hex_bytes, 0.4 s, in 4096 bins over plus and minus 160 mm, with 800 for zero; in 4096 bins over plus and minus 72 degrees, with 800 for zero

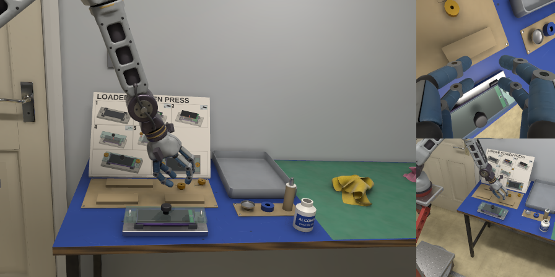R -48 436 974, 42 88 23, 89 -36 -26, 37, tips 18 -26 146, 18 27 146, -18 26 147, -18 -26 147. Base. Camera 540, 2 31 95, 100 -8 0

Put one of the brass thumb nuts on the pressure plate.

A837E28DB9647F73A4B4B800800800800800800800800800800800800800800800
